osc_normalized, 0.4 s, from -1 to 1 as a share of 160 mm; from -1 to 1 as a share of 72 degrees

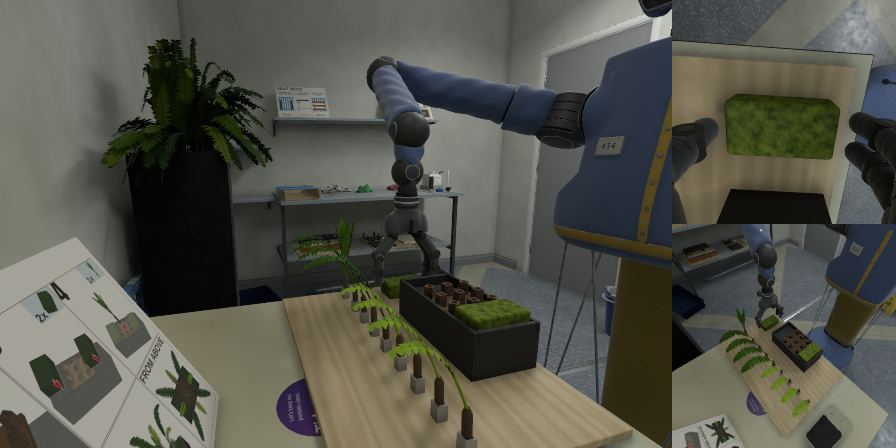R 601 -201 841, 0 0 -100, -100 1 0, 119, tips 0 -71 177, 15 69 178, -15 70 178. Base. Camera 992 533 1132, -27 -94 -19, -96 28 -2

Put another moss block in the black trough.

[0.002, -0.002, -0.028, 0.002, 0.002, 0.000, -0.21, 0.000, 0.079, 0.001, 0.000, -0.095, 0.000, 0.000, -0.096, 0.000, 0.000, 0.000, 0.000]
